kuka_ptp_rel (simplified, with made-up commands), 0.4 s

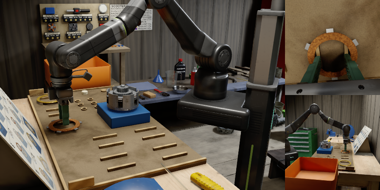R joints -63 61 52 0 67 12, 420 563 926, 0 0 -100, -77 63 0, 45. Torso joints 500. Base. Camera -251 1359 1357, 41 -86 -32, -90 -43 2

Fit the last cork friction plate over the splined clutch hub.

PTP_REL {A1 -0.01, A2 0.84, A3 0.14, A4 0.01, A5 -0.87, A6 0.00}
GRIP(56.7)
